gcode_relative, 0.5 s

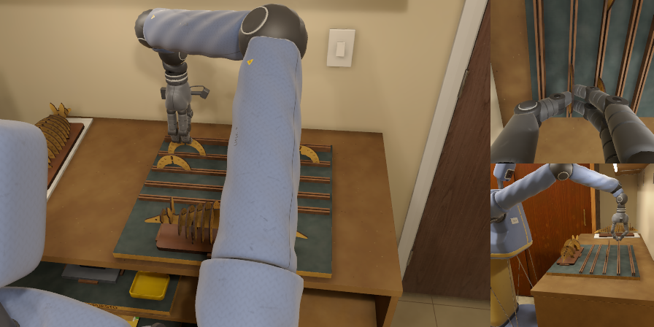R 892 56 98, -6 -1 -100, -100 1 6, 0, tips 0 -10 175, 15 10 177, -15 10 177. Base. Camera -147 -307 905, 75 14 -65, 14 -99 -4

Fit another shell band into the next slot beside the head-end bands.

G91 G1 X-37.5 Y-20.5 Z53.8 A-0.5 B-6.1 C2.3 S0.0
M100 (index) 0.0 -1.1 0.0
M100 (middle) 0.0 -1.1 -0.6
